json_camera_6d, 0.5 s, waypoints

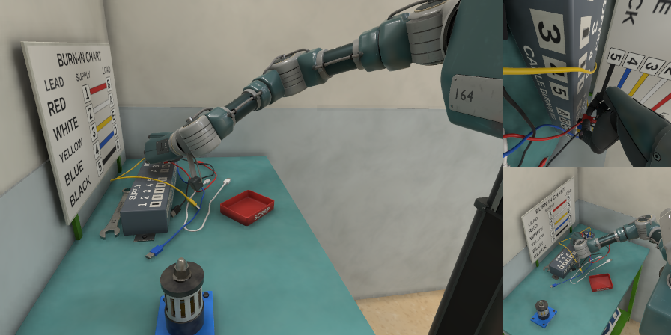R -241 -23 799, -14 11 98, -98 9 -15, 1, tips 18 35 106, 19 56 107, 7 45 63, -10 43 56, -22 42 51. Base. Camera 1194, 4 -92 -39
{"arm": {"position": [-0.241, -0.023, 0.799], "rotation": [0.103, 0.990, -0.094, -0.985, 0.088, -0.150], "gripper": 0.001, "thumb": [0.018, 0.035, 0.106], "index": [0.019, 0.056, 0.107], "middle": [0.007, 0.045, 0.063], "ring": [-0.010, 0.043, 0.056], "little": [-0.022, 0.042, 0.051]}, "base": [0.000, 0.000, 0.000]}

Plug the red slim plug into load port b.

{"arm": {"position": [-0.241, -0.019, 0.799], "rotation": [0.103, 0.990, -0.094, -0.985, 0.088, -0.150], "gripper": 0.000, "thumb": [0.020, 0.051, 0.097], "index": [0.022, 0.041, 0.097], "middle": [0.007, 0.045, 0.063], "ring": [-0.010, 0.042, 0.056], "little": [-0.021, 0.041, 0.052]}, "base": [0.000, 0.000, 0.000]}
